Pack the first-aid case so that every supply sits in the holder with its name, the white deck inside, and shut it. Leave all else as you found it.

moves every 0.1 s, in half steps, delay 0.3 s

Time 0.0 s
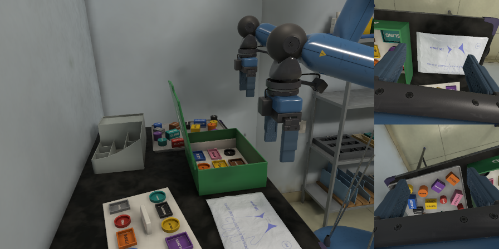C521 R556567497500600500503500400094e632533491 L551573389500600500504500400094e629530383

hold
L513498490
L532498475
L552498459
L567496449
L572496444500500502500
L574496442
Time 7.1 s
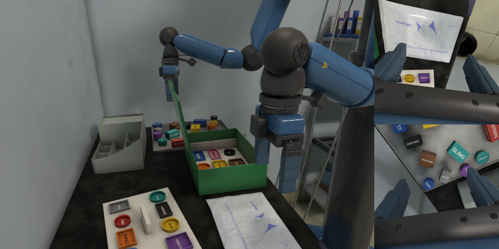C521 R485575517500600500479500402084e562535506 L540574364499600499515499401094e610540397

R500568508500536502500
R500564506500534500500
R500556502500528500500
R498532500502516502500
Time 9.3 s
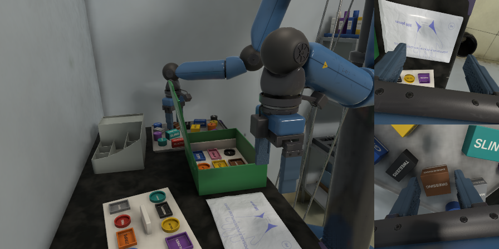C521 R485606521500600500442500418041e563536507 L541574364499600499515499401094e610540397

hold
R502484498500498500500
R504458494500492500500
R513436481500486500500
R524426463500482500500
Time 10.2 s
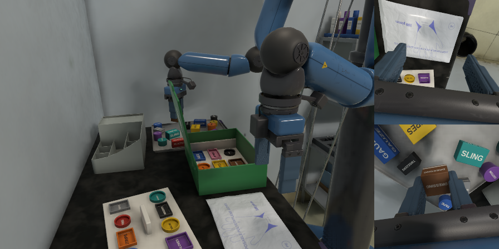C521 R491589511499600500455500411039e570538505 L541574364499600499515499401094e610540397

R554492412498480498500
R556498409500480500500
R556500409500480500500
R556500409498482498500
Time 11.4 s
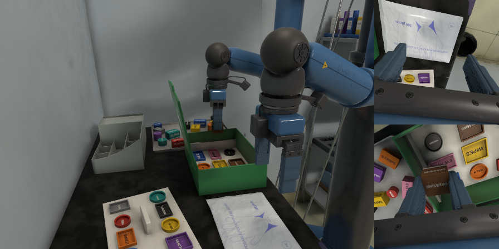C521 R529586453500600501499501400039e591540503 L541574364499600499515499401094e610540397

R530548451498486498500
R517546473500490498500
R507534488500492500500
R504514496498496500500
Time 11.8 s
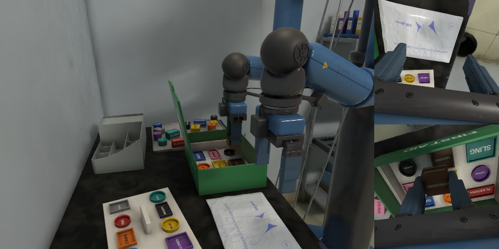C521 R536594441500600500511500401039e589540501 L541574364499600499515499401094e610540397

hold
hold
R500500500
R498508500
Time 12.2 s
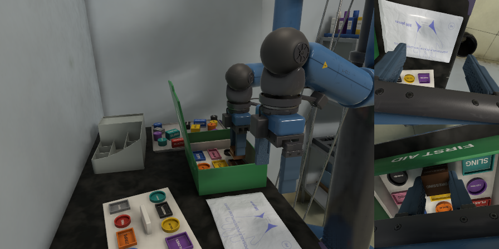C521 R538598440500600500514500401039e589540501 L540574364499600499515499401094e610540397

R498524502
R498528502
R500518502
R500512500
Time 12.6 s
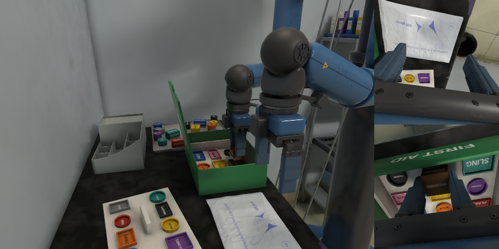C521 R537602440500600500514500401039e589540501 L541574364499600499515499401094e610540397

R500514500
R500512500
R500510500
R500506500
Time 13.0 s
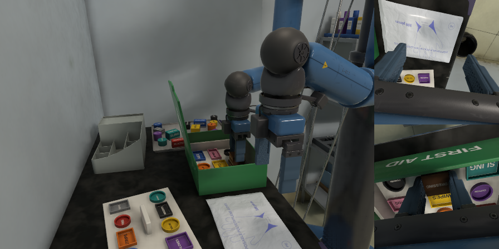C521 R537605440500600500514500401039e589540501 L541574364499600499515499401094e610540397

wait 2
R500502500500498500505
hold
R500502500500500500500
hold
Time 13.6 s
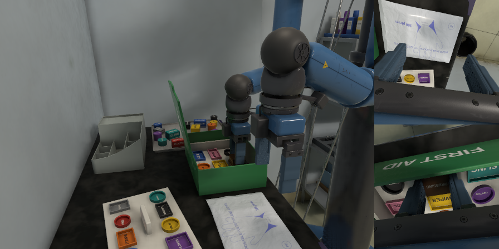C521 R537606440500600500514500401039e589540501 L541574364498600499515499401094e610540397

hold
hold
R500484500
R500456500
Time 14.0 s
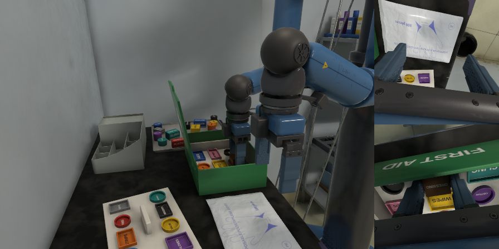C521 R537607440500600500515500401044e589540501 L541575364499600499515499401094e610540397

R493438514500498500500
R476436537500494500500
R459448560500490500500
R447466574502490500500
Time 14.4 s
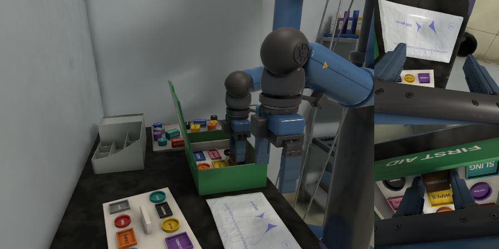C521 R536598441500600500515500401044e589540501 L541574364499600499515499401094e610540397

R441482581502490500500
R440492583502488500500
R438496583502488500500
R435498581500490500500
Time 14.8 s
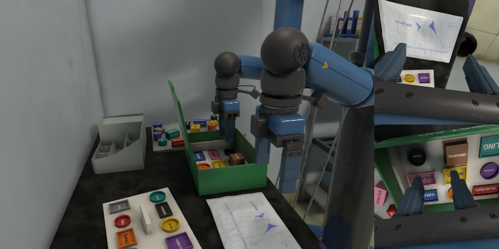C521 R527590454500600500522500402044e590540502 L541574364498600499515499401094e610540397

R429500575500490502500
R423502571502490502500
R419500566502490500500
R414500560502488500500
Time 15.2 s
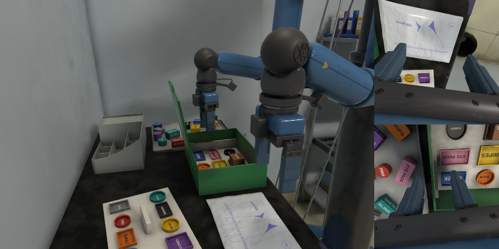C521 R513589472500600499530499405044e585540501 L541574364498600499515499401094e610540397

R410502556502488502500
R408506552502490502500
R410512548502490500500
R414518546500490500500
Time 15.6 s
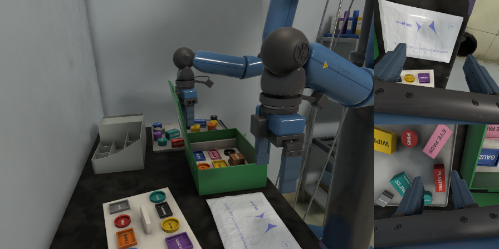C521 R492589487500600500539500408044e570538499 L541574364498600499515499401094e610540397

R430528537500492502500
R451538524500492502500
R475532513
R492514504
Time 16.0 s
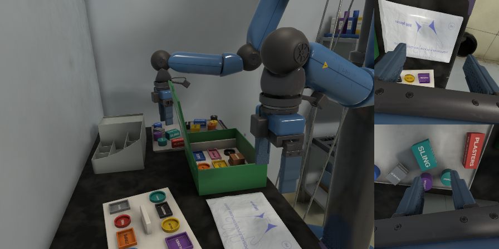C521 R475593496501600500545499411044e553532500 L540574364499600499515499401094e610540397

R500502500502500502500
hold
hold
R500516500
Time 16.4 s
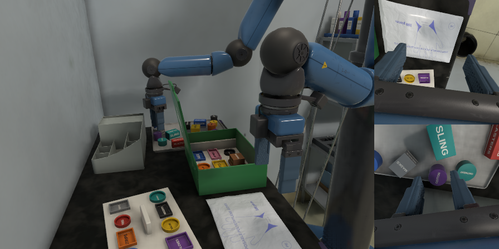C521 R470598498500600500548500412044e549530501 L540574364499600499515499401094e610540397

R500532502
R500532502
R500526500
R502518500
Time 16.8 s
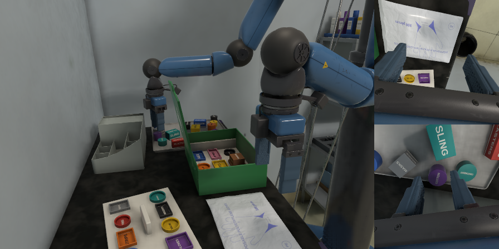C521 R470601498500600500548500412044e549530501 L541574364499600499515499401094e610540397

R500510500
R500506500
hold
hold
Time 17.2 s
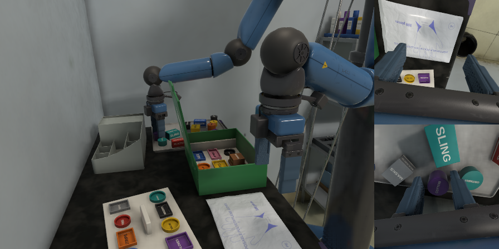C521 R470606498500600500548500412044e548529501 L540574364499600499515499401094e610540397

R500498500498500500487
hold
hold
hold
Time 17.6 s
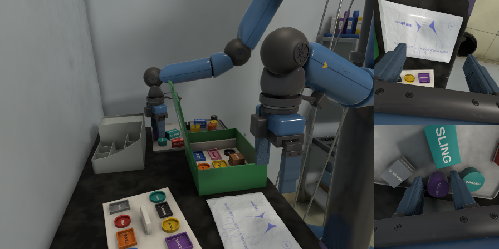C521 R470607498500600500548500412044e547529501 L540574364499600499515499401094e610540397

R502496500
R504472498
R510446494
R529432487
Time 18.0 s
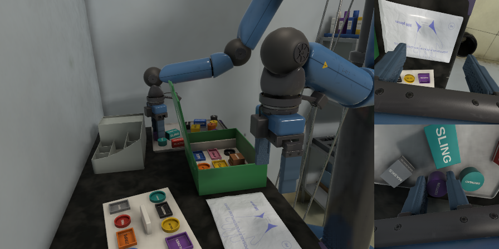C521 R470606498500600500548500412033e548529501 L540574364499600499515499401094e610540397

R551428478
R569440467
R580456460
R586472454
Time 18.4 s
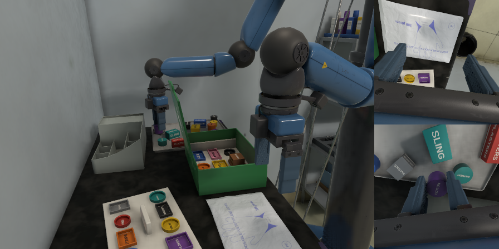C521 R474594496500600500548500412033e556533500 L540575364499600499515499401094e610540397

R586486448
R581496438
R575500429
R567500421
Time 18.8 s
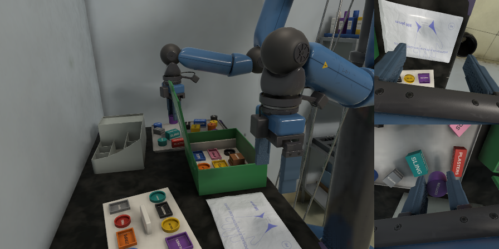C521 R492585487499600500548500412033e573538499 L541574364499600499515499401094e610540397

R556500415
R546502410500500500500
R542502406
R538500404
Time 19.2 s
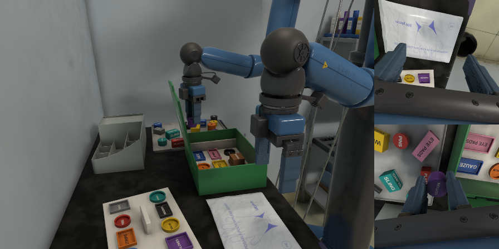C521 R508585471499600500548500412033e582540499 L541574364499600499515499401094e610540397

R534500402
R534506402
R532510403
R530518405
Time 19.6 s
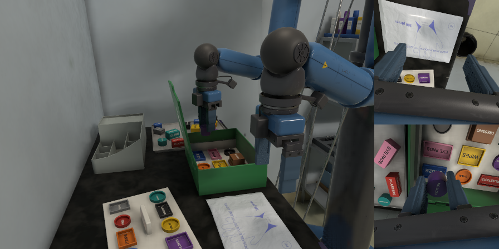C521 R518585448499600501548501412033e582539496 L541574364499600499515499401094e610540397

R528530409
R523544423
R518552443
R511552468
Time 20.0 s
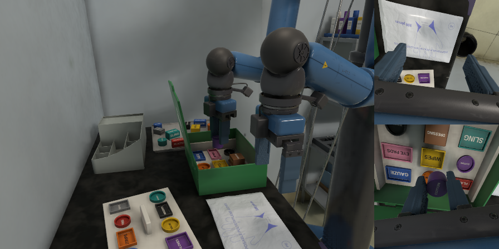C521 R525588430499600501548501412033e578538488 L541574364499600499515499401094e610540397

R503542484
R502524494
hold
hold
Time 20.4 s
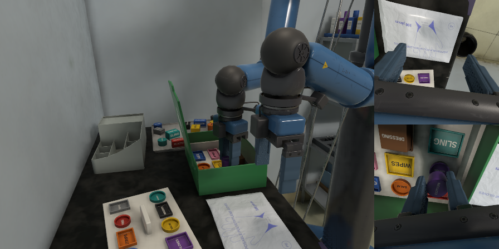C521 R528600419499600501548501412033e576537483 L541574364499600499515499401094e610540397

hold
R498508500
R498516500500500498500
R498518500
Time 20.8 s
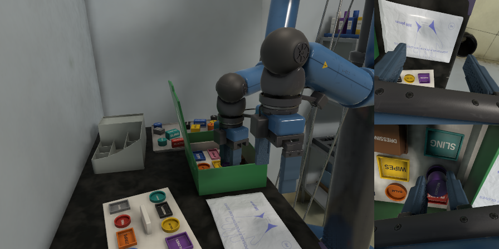C521 R528601419499600500548501412033e576537483 L541574364499600499515499401094e610540397

R500518500
R500514500
R500506500
R500502500
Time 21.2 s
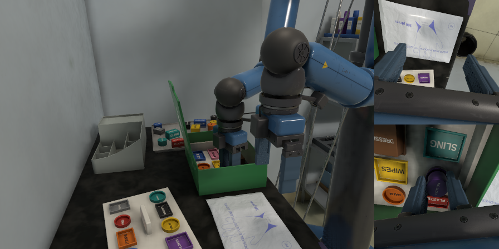C521 R528605419500600500548500412033e575537482 L540574364499600499515499401094e610540397

hold
hold
R500500500500500500506
hold
hold
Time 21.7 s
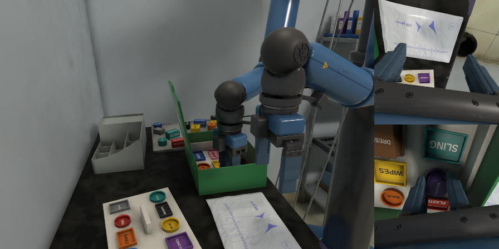C521 R528606419500600500548500412033e575536482 L541574364499600499515499401094e610540397

hold
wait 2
R502484500
R502454500
R501436520
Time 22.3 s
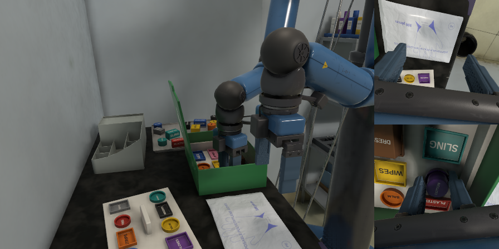C521 R528606419500600500548500412039e575536482 L541574364499600499515499401094e610540397

R500434552500496500500
R504448582500492500508
R504468600500490500500
R503486610500490500500
